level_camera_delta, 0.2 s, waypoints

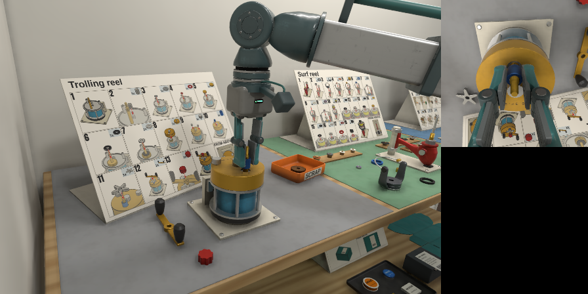R 55 195 525, 0 100 0, -87 0 -49, 17. Base. Camera 336, 1 32 95, 100 -3 0

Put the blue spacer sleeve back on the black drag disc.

R500507500500500500493
